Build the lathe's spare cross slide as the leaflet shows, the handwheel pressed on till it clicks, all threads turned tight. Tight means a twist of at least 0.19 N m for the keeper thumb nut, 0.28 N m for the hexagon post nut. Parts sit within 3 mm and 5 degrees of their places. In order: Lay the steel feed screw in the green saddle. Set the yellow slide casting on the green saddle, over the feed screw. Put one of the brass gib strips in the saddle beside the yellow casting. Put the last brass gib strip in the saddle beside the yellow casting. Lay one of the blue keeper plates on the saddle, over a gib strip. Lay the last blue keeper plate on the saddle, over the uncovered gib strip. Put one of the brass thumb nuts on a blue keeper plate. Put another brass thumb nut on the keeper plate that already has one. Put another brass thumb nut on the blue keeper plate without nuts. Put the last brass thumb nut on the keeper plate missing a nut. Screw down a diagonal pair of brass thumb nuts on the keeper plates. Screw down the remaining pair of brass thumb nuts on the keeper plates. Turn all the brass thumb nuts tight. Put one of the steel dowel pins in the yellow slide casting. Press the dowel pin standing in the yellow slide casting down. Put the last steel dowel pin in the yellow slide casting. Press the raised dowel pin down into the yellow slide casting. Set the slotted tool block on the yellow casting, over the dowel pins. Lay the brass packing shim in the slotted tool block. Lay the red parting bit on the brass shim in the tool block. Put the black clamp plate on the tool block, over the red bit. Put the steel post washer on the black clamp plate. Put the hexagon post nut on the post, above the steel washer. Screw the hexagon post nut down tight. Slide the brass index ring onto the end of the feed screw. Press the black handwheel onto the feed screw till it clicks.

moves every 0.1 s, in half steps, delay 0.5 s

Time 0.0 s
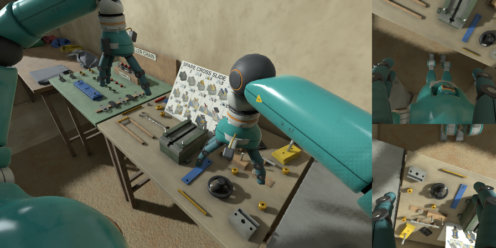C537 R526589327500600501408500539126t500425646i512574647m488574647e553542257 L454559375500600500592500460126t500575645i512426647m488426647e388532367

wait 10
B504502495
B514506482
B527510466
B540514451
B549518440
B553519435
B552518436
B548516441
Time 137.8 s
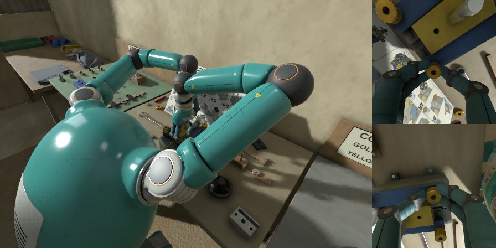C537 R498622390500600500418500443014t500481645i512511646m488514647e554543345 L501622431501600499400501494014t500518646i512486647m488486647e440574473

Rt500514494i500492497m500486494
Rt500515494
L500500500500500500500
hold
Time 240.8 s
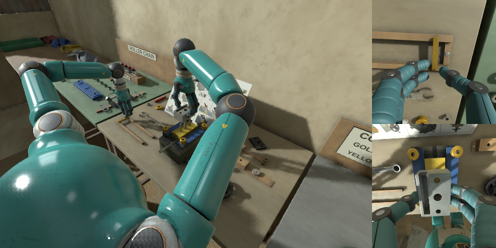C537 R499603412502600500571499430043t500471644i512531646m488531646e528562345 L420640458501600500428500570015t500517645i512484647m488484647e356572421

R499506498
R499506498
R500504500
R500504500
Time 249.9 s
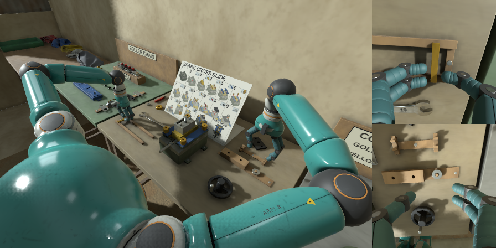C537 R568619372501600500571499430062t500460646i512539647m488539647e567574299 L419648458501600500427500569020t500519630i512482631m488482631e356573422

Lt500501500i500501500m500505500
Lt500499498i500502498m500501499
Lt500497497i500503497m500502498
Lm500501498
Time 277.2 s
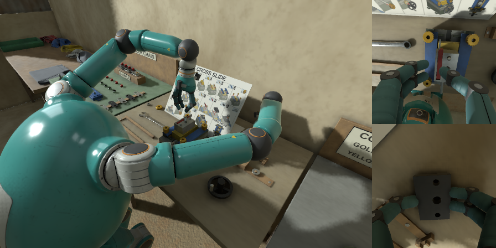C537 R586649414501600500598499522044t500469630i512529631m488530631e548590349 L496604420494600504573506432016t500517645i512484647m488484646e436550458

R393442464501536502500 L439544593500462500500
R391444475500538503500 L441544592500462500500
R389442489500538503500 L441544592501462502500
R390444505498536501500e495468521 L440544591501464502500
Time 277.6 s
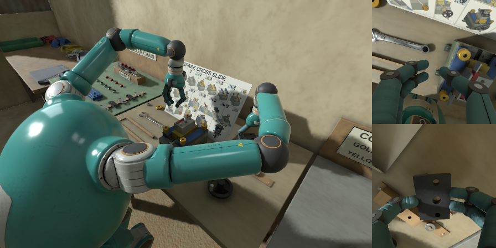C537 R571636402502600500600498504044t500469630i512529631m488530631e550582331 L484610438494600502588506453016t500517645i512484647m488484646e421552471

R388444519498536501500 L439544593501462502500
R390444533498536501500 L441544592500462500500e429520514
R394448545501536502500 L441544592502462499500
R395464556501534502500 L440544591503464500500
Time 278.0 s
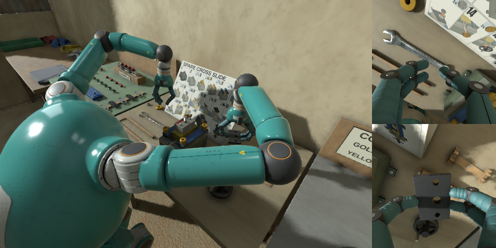C537 R547623394501600501597499477044t500469630i512529631m488530631e548576320 L470621458495600500598505481016t500517645i512484647m488484646e403558482

R405484559500530503500 L444544583501466502500
R424506552500526503500 L452538574501470502500
R451518538500518500500 L468528551501480502500
R477512519e492494526 L485514523501490502500
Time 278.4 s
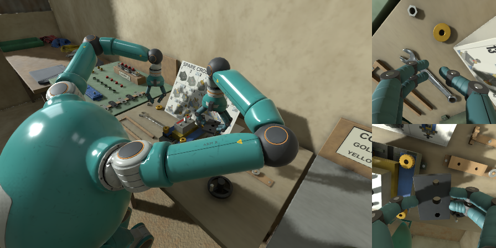C537 R523611397501600500587499451044t500469630i512529631m488530631e547569329 L456630478494600498599506510016t500517645i512484647m488484646e387563486

R495502504501502502500
R502498499
hold
hold
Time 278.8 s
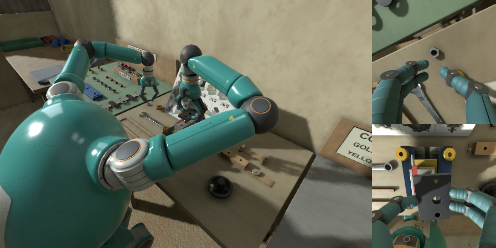C537 R502608409500600500574500433044t500469630i512529631m488530631e543564349 L444640496494600497593507535016t500517645i512484647m488484646e375568487

hold
R500498500 L500498497
hold
hold
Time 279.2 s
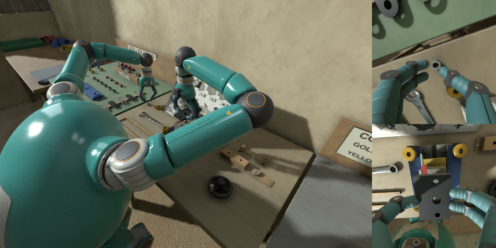C537 R499609412500600501571500430044t500469630i512529631m488530631e542564352 L442642499494600497592507540016t500517645i512484647m488484646e374569487

hold
hold
R500502500500498497500
R500508500
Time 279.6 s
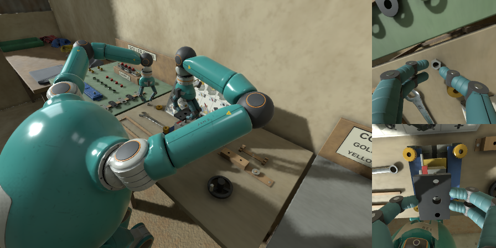C537 R499609412500600501571501430044t500469630i512529631m488530631e542564352 L442641499494600497592507539016t500517645i512484647m488484646e374569487

R500508500
R500508500
R500508500
R500510500
R500508500
R500508500
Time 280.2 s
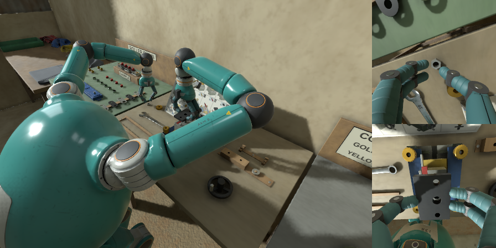C537 R499611412501600501572500431044t500469630i512529631m488530631e542564352 L442641499494600497592507539016t500517645i512484647m488484646e374569487

R500508500
R500508500
R500508500
R500508500
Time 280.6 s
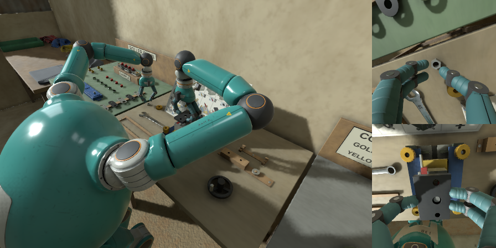C537 R499613412501600501572500431044t500469630i512529631m488530631e543565352 L442641499494600497592507539016t500517645i512484647m488484646e374569487

R500508500
R500508500
R500510500
R501508502
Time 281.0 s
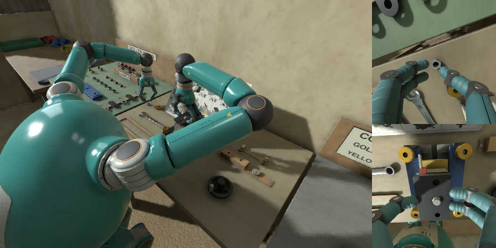C537 R499615412501600501572500431044t500469630i512529631m488530631e543566352 L442641499494600497592507539016t500517645i512484647m488484646e374569487

hold
hold
R500502500t500514493i500489497m500489497
Rt500506498i500495499m500495499
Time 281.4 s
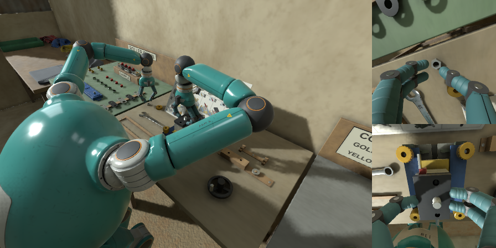C537 R499617412501600501572500431044t500469630i512529630m488530631e543567352 L442641499494600497592507539016t500517645i512484647m488484646e374569487

R500500500t500499500i500501500m500500501
Rt500498500i500502500m500502500
Rt500497501i500503501m500503501
Rt500497504i500503504m500504503
Rt500496505i500505506m500505506
Rt500498504
Rm500501502
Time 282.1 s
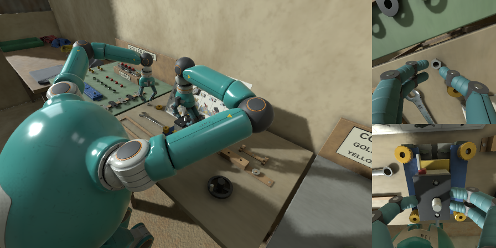C537 R499618412501600501572500431046t500467630i512530631m488530631e543568352 L442641499494600497592507539016t500517645i512484647m488484646e374569487

hold
hold
hold
Lt500502501i500498501m500498501
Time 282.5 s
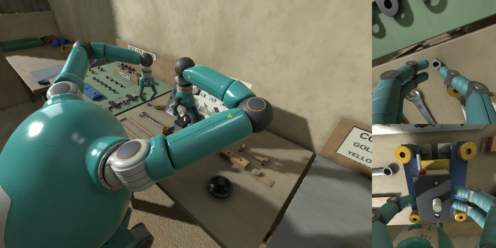C537 R499618412501600501572500431054t500463633i512535635m488535634e543568352 L442641499494600497592507539016t500517645i512484647m488484646e374569487

Lt500513504i500487504m500487504
Lt500534506i500467505m500467505
Lt500544502i500454501m500452501
Lt500541497i500456496m500458497
Lt500529494m500472495
Li500486496
Lm500494498
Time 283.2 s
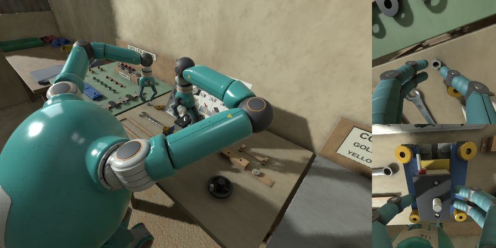C537 R499618412501600501572500431057t500463635i512537637m488536636e543568352 L442641499494600497592507539023t500521647i512480648m488480648e374569487

Lt500502499
R500488500t500504496i500493494m500493494 Lt500494500i500506500m500506500
R502456499t500506494i500489494m500490494 Lt500488500i500511500m500511500
R517436490500508500500i500494495m500496495 L500502500t500489500i500511500m500511500
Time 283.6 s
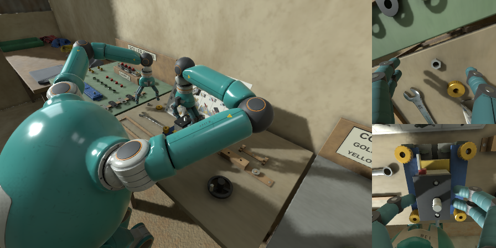C537 R499618412501600501572500431057t500463635i512537637m488536636e543568352 L442641499494600497592507539112t500565649i512435649m488435650e374569487

R552446470500524500500t500502497i500498498m500498498 Lt500491499i500510499m500510499
R584474452500536500500i500497499m500497500e513494416 L500504500t500493499i500510499m500510499
R598512444500540500500m500497500e516510402 Lt500494500i500511500m500510500
R598542444500540500500t500502500e512522405 L500502500t500494500i500512500m500511500
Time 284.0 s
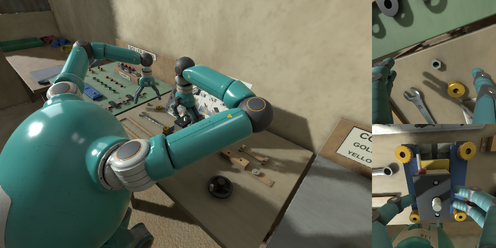C537 R499617412501600501572500431054t500464635i512535636m488535635e543567352 L442641499494600497592507539126t500573646i512428647m488428647e374569487

R595556446500542500500t500503501i500499500e507526411 L500504500t500493500i500512497m500512498
R596558445500542500500t500504500i500499500m500499500 Lt500493500i500512493m500511494
R596558445500540500500t500502500i500500501 Lt500492500i500513486m500512488
R595558446500540500500t500503499i500498499m500498499 L500504500t500492498i500512487m500512486
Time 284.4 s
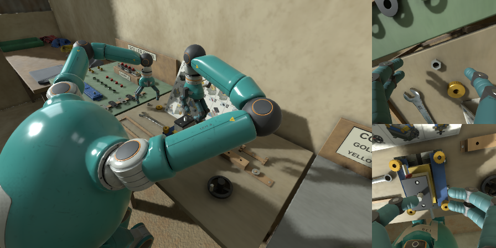C537 R510606406501600501560500420043t500468629i512528631m488528630e544564341 L442642499494600497592507539099t500560646i512443647m488443647e374569487

R596558448500542500500t500501500i500501500m500501500 L500504500t500491495i500511491m500511490
R596556448499542498500i500501500m500501500 L500504500t500491491i500510496m500511495
R595556446499540498500i500501500 Lt500490488i500506499
R590556450500538500500 L500502500t500489489i500504500
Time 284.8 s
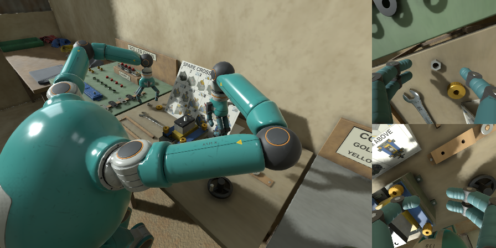C537 R529616395501600501535501406039t500470629i512526631m488526631e546569321 L442642499494600497592507539080t500553646i512456645m488455646e374569488

R576550458500532500500 L500504500t500491493i500502500
R552536470500522497500 Lt500493497
R527518486500510497500 Lt500494499m500501500
Lt500506503i500501500
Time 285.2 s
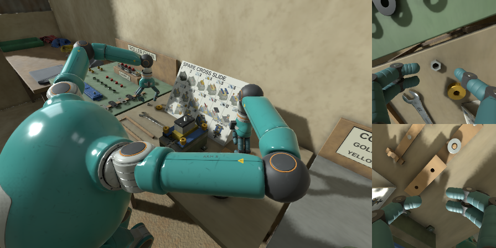C537 R551629383500600500504500400036t500473629i512525630m488526630e545574307 L442643499494600497592507539054t500543643i512471631m488470632e374570488

R498500501500500500500 Lt500497500
R498500501
R500506500
R500526500
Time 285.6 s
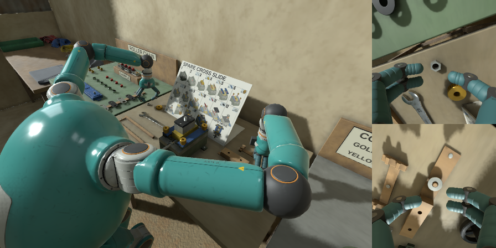C537 R570641372501600500476500403036t500473629i512526630m488526630e544576302 L442644499494600497592507539035t500529630i512477631m488476631e374570488

R497540500e502500506
R497538500e503502508
R500526500500502500500
hold
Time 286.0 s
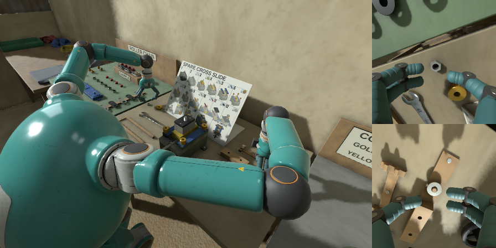C537 R571642372501600500475500403036t500473629i512526630m488526630e544577302 L442644499494600497592507539032t500527631i512477631m488477631e374570488

R500502500
hold
hold
Rt500505500i500495500m500495500
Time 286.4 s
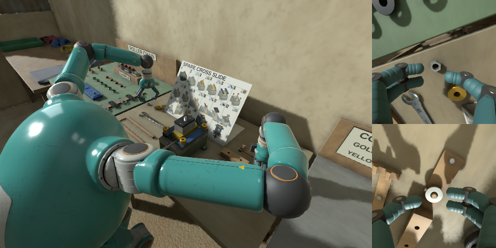C537 R571648371501600500475500403036t500473629i512526630m488526630e544577303 L442644499493600497592507539030t500525630i512477631m488477631e374570488

hold
Ri500495500
Rt500503500i500495500m500495500
Ri500495500m500495500
Rt500502500i500495500m500495500
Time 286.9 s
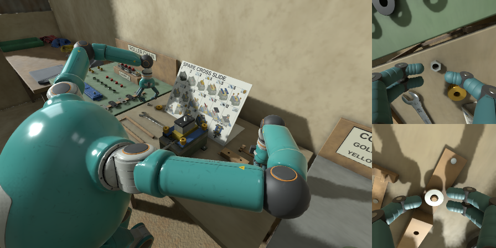C537 R571650371501600500475500403036t500473629i512526630m488526630e544578303 L442644499494600497592507539030t500525630i512477631m488477631e374570488

Rt500501500i500498500m500495500
Rt500498500i500501500m500495500
Rt500500499i500499500m500499500
Rt500503498i500497499m500499499
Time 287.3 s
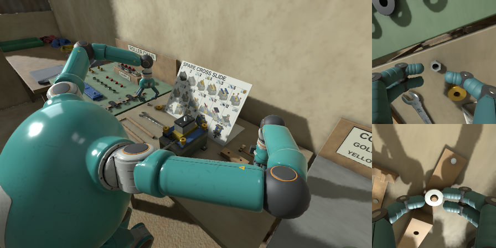C537 R571650371501600500475500403026t500478629i512521630m488521630e544578303 L442644499494600497592507539030t500525630i512477631m488477631e374570488

Rt500504499
R500496500t500504499i500496499m500499499
R500492500
R500488500t500504499m500498499
R497480502501498502500t500505498i500495498m500497499
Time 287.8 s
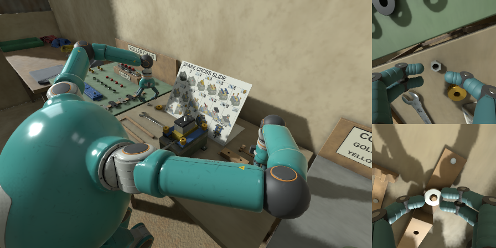C537 R571650371501600500475500403022t500478630i512518631m488516631e544578303 L442644499494600497592507539030t500525630i512477631m488477631e374570488

R490466507501496502500
R475454516500490500500t500506498i500494498m500496499
R445446530500476500500
R423442543500466500500t500506497
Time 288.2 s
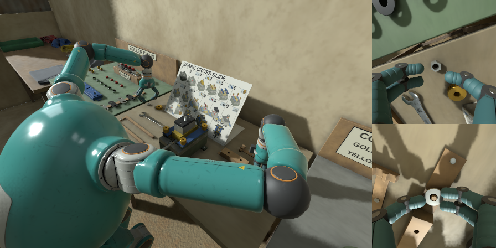C537 R571649371501600500475500403021t500479629i512518631m488516630e544578303 L442644499494600497592507539030t500525630i512477631m488477631e374570488

R412442549498462501500
R408444550498462501500t500507496i500494497m500496498
R407446552500460500500e509482550
R407446552500460500500t500508496e508478556
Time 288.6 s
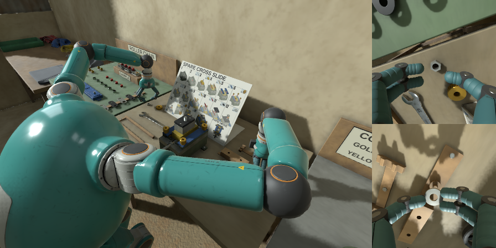C537 R568642373500600500479500402020t500479630i512517631m488515630e544576303 L442644499494600497592507539030t500525630i512477631m488477631e374570488

R407444552500460500500
R407444552498460501500
R407444552500460503500
R408448554501460502500
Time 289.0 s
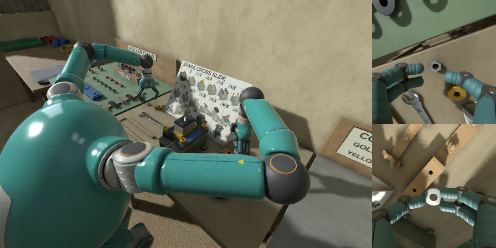C537 R549629384500600500506500400020t500479630i512517631m488515630e545574309 L442644499493600497592507539030t500525630i512477631m488477631e374570488

R405454554501458502500e485470592
R409470551500460500500e481474590
R426498544500468500500e483490576
R446514531501476502500
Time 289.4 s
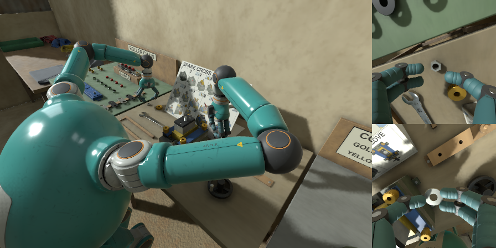C537 R528617395501600500537500407020t500479630i512517631m488515630e547569324 L442644499493600497592507539030t500525630i512477631m488477631e374570488

R473512514
hold
hold
hold
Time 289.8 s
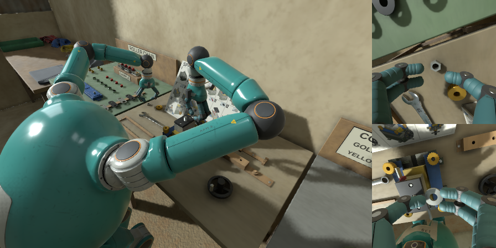C537 R507607407501600500563500423020t500479630i512517631m488515630e544563344 L442644499494600497592507539030t500525630i512477631m488477631e375570488

R500500500504500502500
R500504497512500503500
R501508494518500504500
R500512497
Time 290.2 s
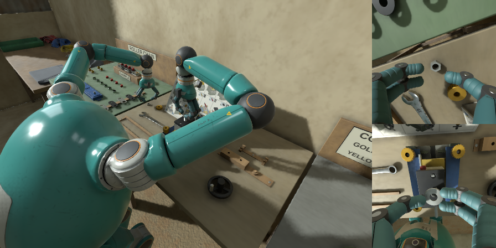C537 R500609411500600501571500430020t500479630i512517631m488515630e542564351 L442644499493600497592507539030t500525630i512477631m488477631e374570488

R500512500
R500510500500500500500
R500510500
R500510500
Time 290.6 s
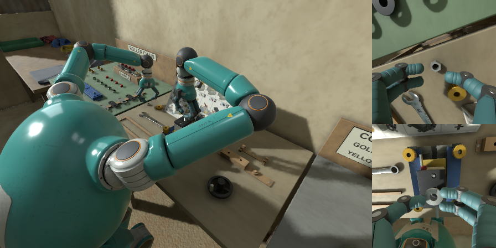C537 R500609411499600505571504430020t500479630i512517631m488515630e543564348 L442644499494600497592507539030t500525630i512477631m488477631e374570488

R500512500
R500512500
R500508500
hold
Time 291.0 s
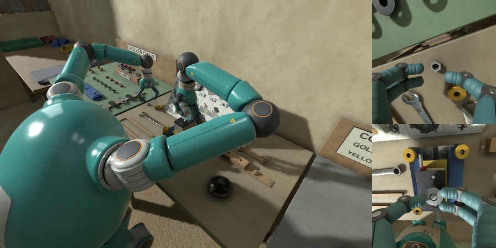C537 R500612411498599510571509430020t500479630i512517631m488515630e545566345 L442644499494600497592507539030t500525630i512477631m488477631e374570488

hold
Rt500507496m500497499
Rt500503498i500498499m500499499
Rt500499500i500501500m500501500
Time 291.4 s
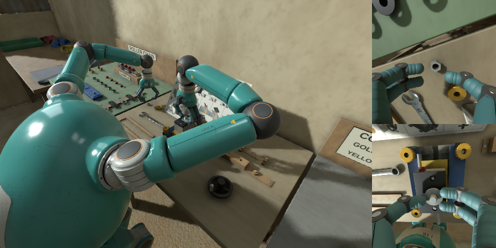C537 R500614411498599510571509430020t500479630i512517631m488515630e545567345 L442644499494600497592507539030t500525630i512477631m488477631e374570488

Rt500498500i500502500m500502500
Rt500496500i500503500m500503500
Rt500494500i500506500m500507500
Rt500497500m500507500
Rt500499499
hold
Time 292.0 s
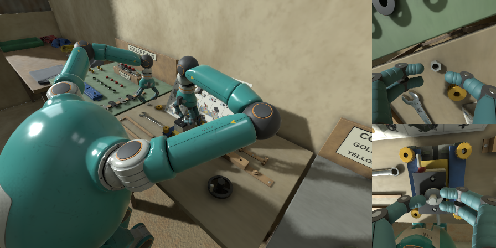C537 R500615411498599510571509430020t500479630i512517631m488515630e545567345 L442644499494600497592507539030t500525630i512477631m488477631e374570488

hold
hold
hold
R500482500 L500520500500494497500
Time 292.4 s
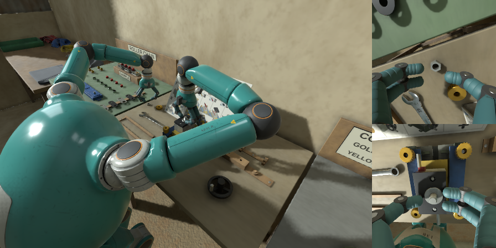C537 R500615411498599510571509430030t500474630i512522631m488521630e545567345 L442644499494600497592507539030t500525630i512477631m488477631e374570488

R500466500 L500538500500490497500e504506502
R500460500 L498540501
R500464500 L501530502
R500480500 L500518500
hold
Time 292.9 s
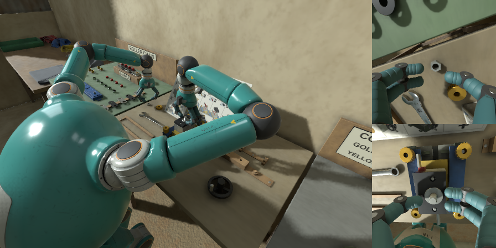C537 R500614411498599510571509430032t500474629i512524631m488524631e545567345 L442644499494600497591507540030t500525630i512477631m488477631e374570488

hold
hold
Lt500497501i500505500m500505500
hold
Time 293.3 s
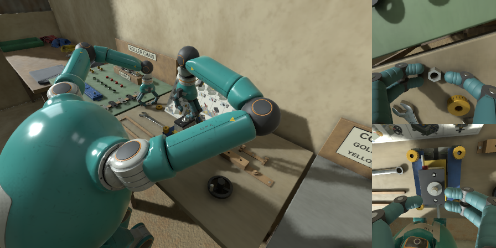C537 R500607411498599510571509430032t500474629i512524631m488524631e544564346 L442652499495600497590506543030t500525630i512477631m488477631e375572488

Lt500497501i500505500m500505500
Lt500497500i500505500m500505500
Lt500497500i500505500m500505500
Lt500497500i500505500m500505500
Lt500497501i500505500m500505500
Lt500496501i500505500m500505500
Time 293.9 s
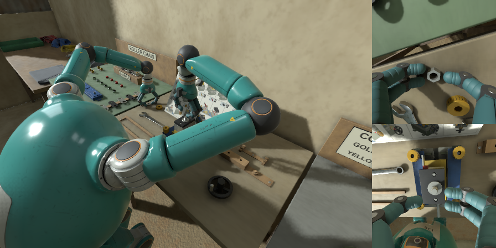C537 R500606411498599510571509430032t500474629i512524631m488524631e544564346 L442652499495600497590505543024t500522629i512481631m488480631e375572488

Lt500501501i500505500m500501500
Lt500499499i500502499m500502498
Lt500496497i500503497m500504497
Lt500493496i500504496m500506496
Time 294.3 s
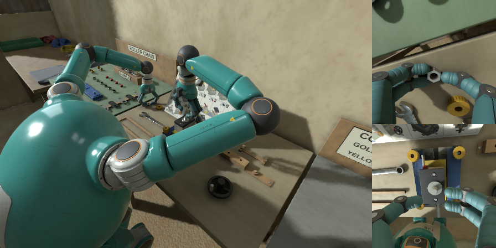C537 R500606411498599510571509430032t500474629i512524631m488524631e544564346 L442652499495600497590505543016t500519629i512486631m488486631e375572488

R509500486500502500500 L500500500t500493497m500505497
R524504458497506500500 L500496500t500493497i500506497m500507497
R538512430497512500500e509502417 L500490500
R549522410496514501500e506506389 L502484499
